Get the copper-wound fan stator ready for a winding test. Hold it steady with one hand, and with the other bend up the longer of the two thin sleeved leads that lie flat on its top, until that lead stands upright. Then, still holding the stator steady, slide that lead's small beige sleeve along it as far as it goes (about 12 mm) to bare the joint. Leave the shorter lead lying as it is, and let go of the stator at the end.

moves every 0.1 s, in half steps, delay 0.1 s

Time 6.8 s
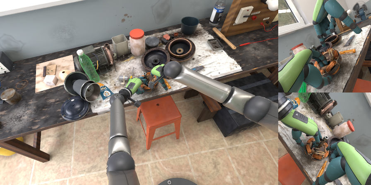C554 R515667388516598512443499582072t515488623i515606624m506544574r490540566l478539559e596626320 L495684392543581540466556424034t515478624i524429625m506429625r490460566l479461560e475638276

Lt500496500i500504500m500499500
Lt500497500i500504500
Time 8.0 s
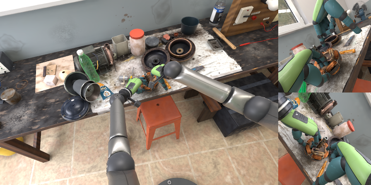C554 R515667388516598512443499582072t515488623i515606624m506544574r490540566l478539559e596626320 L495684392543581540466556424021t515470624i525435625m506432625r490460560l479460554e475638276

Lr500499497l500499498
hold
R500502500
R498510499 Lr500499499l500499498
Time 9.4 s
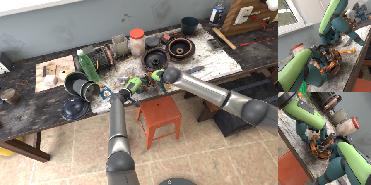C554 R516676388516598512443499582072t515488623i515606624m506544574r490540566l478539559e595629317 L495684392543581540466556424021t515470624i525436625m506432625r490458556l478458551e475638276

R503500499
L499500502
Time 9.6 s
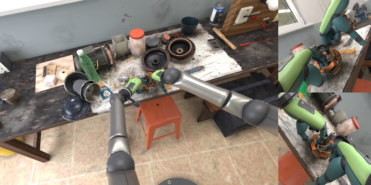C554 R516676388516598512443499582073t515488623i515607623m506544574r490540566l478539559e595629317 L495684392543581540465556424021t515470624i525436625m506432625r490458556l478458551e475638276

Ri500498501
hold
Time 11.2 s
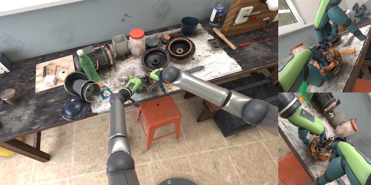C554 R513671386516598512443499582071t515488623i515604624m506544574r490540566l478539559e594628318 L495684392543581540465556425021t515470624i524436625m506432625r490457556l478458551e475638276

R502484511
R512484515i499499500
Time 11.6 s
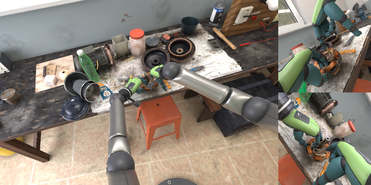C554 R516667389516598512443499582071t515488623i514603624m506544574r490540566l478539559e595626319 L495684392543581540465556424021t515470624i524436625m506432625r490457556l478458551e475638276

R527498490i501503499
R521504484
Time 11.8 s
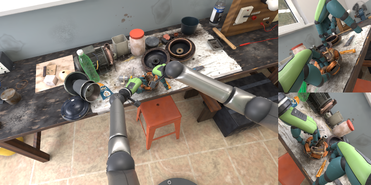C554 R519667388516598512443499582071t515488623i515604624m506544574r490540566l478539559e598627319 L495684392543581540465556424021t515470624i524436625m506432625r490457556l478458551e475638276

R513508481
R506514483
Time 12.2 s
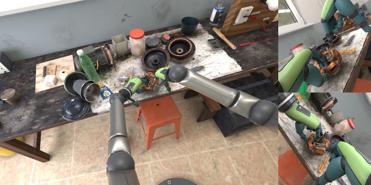C554 R520670384516598512443499582070t515488623i515602625m506544574r490540566l478539559e601630317 L495684392543581540465556424021t515470624i524436625m506432625r490457556l478458551e475638276

R490512503
R485504505
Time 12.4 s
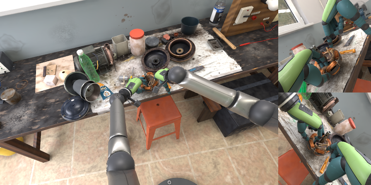C554 R519671384516598512443499582072t515488623i515605624m506544574r490540566l478539559e600629317 L495684392543581540465556424021t515470624i524436625m506432625r490457556l478458551e475638276

R483498505
R485496501
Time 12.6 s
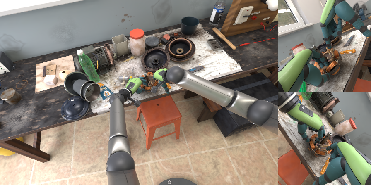C554 R517671385516598512443499582072t515488623i515605624m506544574r490540566l478539559e598629318 L495684392543581540465556424021t515470624i524436625m506432625r490457556l478458551e475638276

R488494498
R489494494
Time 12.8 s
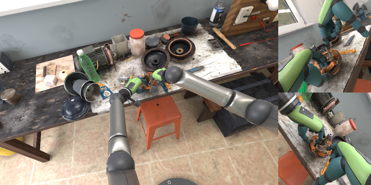C554 R516670385516598512443499582071t515488623i515604624m506544574r490540566l478539559e597629318 L495684392543581540465556424021t515470624i524435625m506432625r490457556l478458551e475638276

R490494492
R489494490i501502499
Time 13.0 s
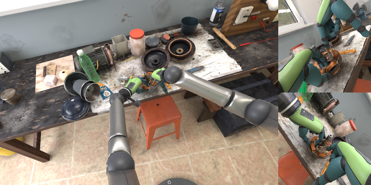C554 R515670384516598512443499582071t515488623i515604624m506544574r490540566l478539559e597629318 L495684392543581540466556424021t515470624i524435625m506432625r490457556l478458551e475638277

R489496490
R493498489
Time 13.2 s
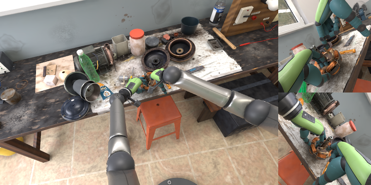C554 R514669383515598512443499582072t515488623i516605624m506544574r490540566l478539559e596629317 L495684392543581540465556424021t515470624i524435625m506432625r490457556l478458551e475638276

R495500490
R496500492
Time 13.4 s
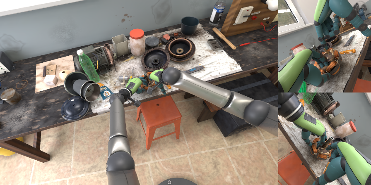C554 R514669381516598512443499582072t515488623i515606623m506544574r490540566l478539559e596629317 L495684392543581540465556424021t515470624i524436625m506432625r490457556l478458551e475638276

R496500492i500499501
hold
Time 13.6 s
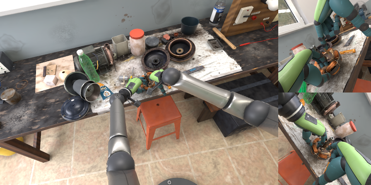C554 R513669381516598512444499583073t515488623i514607623m506544574r490540566l478539559e596629317 L495684392543581540465556424021t515470624i524436625m506432625r490457556l478458551e475638276

hold
R498500499500500500500i502498501
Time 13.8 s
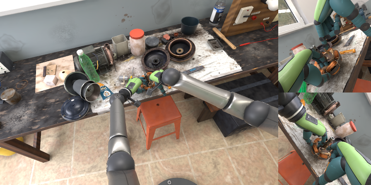C554 R513669381516598512444499583072t515488623i514606623m506544574r490540566l478539559e596629317 L495684392543581540465556424021t515470624i524436625m506432625r490457556l478458551e475638276

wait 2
R500504500
R502508501i503499500
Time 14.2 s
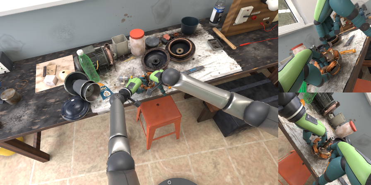C554 R513669381516598512444499583072t515488623i514606624m506544574r490540566l478539559e596629317 L495684392543581540465556424021t515470624i524436625m506432625r490457556l478458551e475638276

R504512501
R504514501i503500500
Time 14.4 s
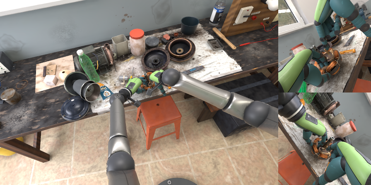C554 R513670381516598512444499583071t515488623i515604624m506544574r490540566l478539559e596630316 L495684392543581540465556424021t515470624i524435625m506432625r490457556l478458551e475638276

R502512501
R502512501
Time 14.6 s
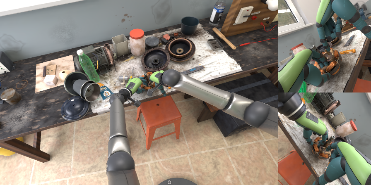C554 R514671381516598512444499583071t515488623i515604624m506544574r490540566l478539559e596630316 L495684392543581540465556424021t515470624i524435625m506432625r490457556l478458551e475638276

R502510501i502500500
R502508501i502499500
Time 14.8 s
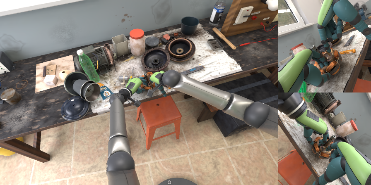C554 R514672381516598512444499583071t515488623i515604624m506544574r490540566l478539559e596630316 L495684392543581540465556424021t515470624i524435625m506432625r490457556l478458551e475638276

R500506500i502498501
R500502500i501498501 Lt507465484i497520492m499518491
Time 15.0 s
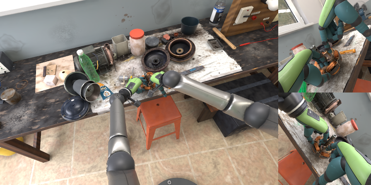C554 R514673381516598512444499583070t515488623i516603624m506544574r490540566l478539559e596631316 L495684392543581540465556424021t515470624i524436625m506432625r490457556l478458551e475638276

R504498501i501496501
R509494505i501496501
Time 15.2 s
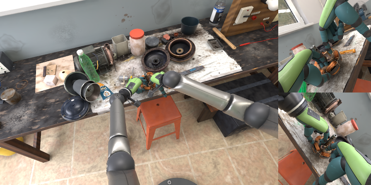C554 R514673381516598512444499583070t515488623i516602625m506544574r490540566l478539559e597631316 L495684392543581540465556424021t515470624i523436625m506432625r490457556l478458551e475638276

R516486510i500499501
R519478513i499505499
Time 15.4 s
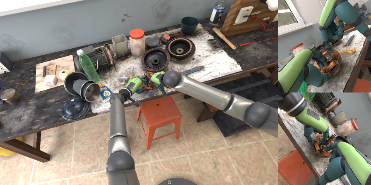C554 R516672382516598512444499583069t515488623i517599625m506544574r490540566l478539559e598630316 L495684392543581540465556424021t516470624i523435625m505433624r490457556l478458551e475638276

R518474515i499506498
R516470516
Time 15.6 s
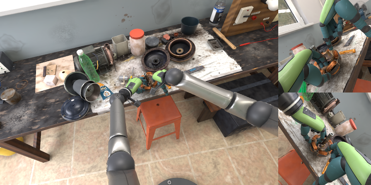C554 R518670383516598512443499582070t515488623i516602625m506544574r490540566l478539559e599629317 L495684392543581540465556424021t516470624i523435625m505433624r490457556l478458551e475638276

R514468515 Lt505465484m500517492
R511472512
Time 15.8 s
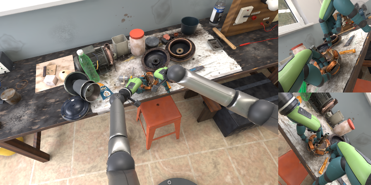C554 R519666385516598512444499583070t515488623i516601625m506544574r490540566l478539559e600628318 L495684392543581540465556424021t516470624i523435625m505433624r490457556l478458551e475638276

R506484506
hold
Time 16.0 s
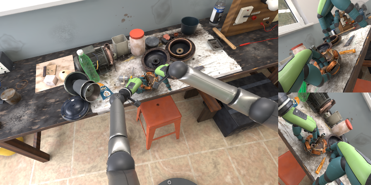C554 R520664386516598512443499582070t515488623i516601625m506544574r490540566l478539559e601627319 L495684392543581540465556424021t516470624i523435625m505433624r490457556l478458551e475638276

hold
Lt503473490i498515495m500513495
Lt501490498i499505499m500505499
Lt500501500i500499500m500499500
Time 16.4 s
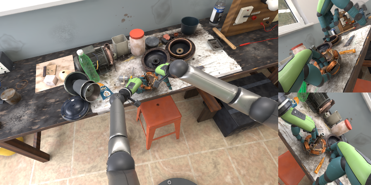C554 R521663386516598512444499583070t515488623i516601625m506544574r490540566l478539559e601627319 L495684392543581540465556424022t516470624i523435625m506433625r490457556l478458551e475638276

Lt500501500i500499500
Lt500501500i500499500m500499500
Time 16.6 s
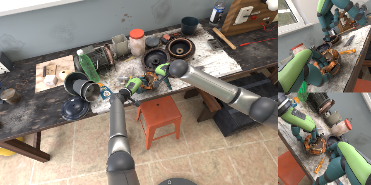C554 R521663386516598512444499583070t515488623i516601625m506544574r490540566l478539559e601627319 L495684392543581540466556424025t516472624i523433626m506431625r490457556l478458551e475638276

Lt500502500i500498500m500498500
Lt500507500i500495500m500495500r500501501l500501501
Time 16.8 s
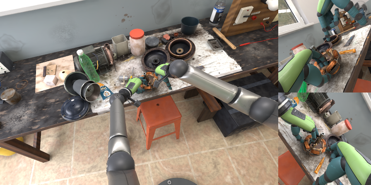C554 R520663386516598512444499583070t515488623i516601625m506544574r490540566l478539559e601627319 L495684392543581540466556424027t516473624i523432626m506430625r490457556l478458551e475638276

Lt500508500i500494500m500494500r500502504
Lt499505500i500497500m500496500r500501503l501502505
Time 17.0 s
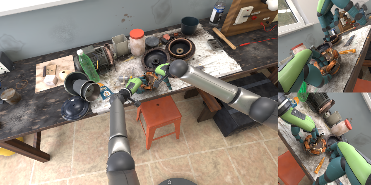C554 R520663386516598512444499583070t515488623i516601625m506544574r490540566l478539559e601627319 L495684392543581540466556424036t516478624i523428626m506426625r490458558l478459552e475638276

Lr500501506l501501504
Lm500502500r500501505
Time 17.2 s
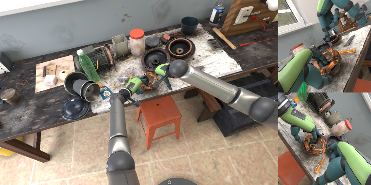C554 R520663386516598512444499583070t515488623i516601625m506544574r490540566l478539559e601627319 L495684392543581540466556424039t515480624i523427626m506424625r490459561l478460555e475638276

Lr500501505l500500502
Lt500499500i501500500r500500502
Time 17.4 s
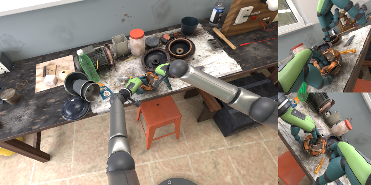C554 R520663386516598512443499583070t515488623i516601625m506544574r490540566l478539559e601627319 L495684392543581540466556424038t515480624i523427626m506426625r490460564l478460556e475638276

Lr500500502l500500502
hold
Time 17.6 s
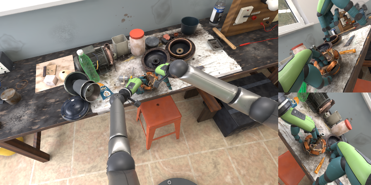C554 R520663386516598512443499583070t515488623i516601625m506544574r490540566l478539559e601627319 L495684392543581540466556424037t515479624i524427626m506427625r490460565l478461557e475638276

Ll501500502
R503498499 L498496499
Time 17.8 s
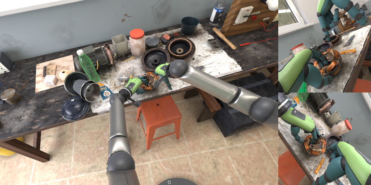C554 R520663386516598512443499583070t515488623i516601625m506544574r490540566l478539559e601627319 L495684392543581540466556424037t515479624i524427626m506427625r490460566l478461558e475638276

R514488490 L493482495
R528478480 L486466491
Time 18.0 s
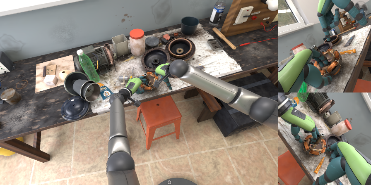C554 R522662385516598512443499582070t515488623i516601625m506544574r490540566l478539559e602628319 L494682392543581540466556424037t515479624i524427626m506427625r490460566l479461559e474638275

R538470471e547502498 L485452482
R544464467 L486446474
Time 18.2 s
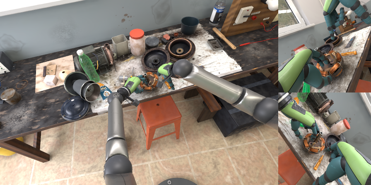C554 R526659382516598512444499583070t515488623i516601625m506544574r490540566l478539559e607628319 L493677390543581540466556424037t515479624i524427626m506427625r490460566l479461559e471640272

R549460464 L493450459
R549460462 L498454451
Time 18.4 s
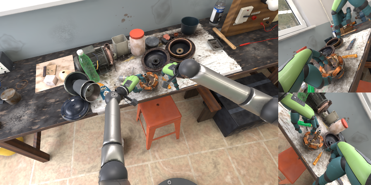C554 R531655378516598512443499582070t515488623i516601625m506544574r490540566l478539559e613628318 L492671386543581540466556424037t515479624i524427626m506427625r490460566l479461559e467642266

R546462465 L502458448
R541466468 L502458448
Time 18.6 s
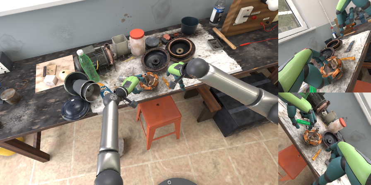C554 R536651374515598512443499582070t515488623i516601625m506544574r490540566l478539559e618629317 L492667380543581540466556424037t515479624i524427626m506427625r490460566l479461559e464643260

R535472472 L501460449
R529478478 L502462452
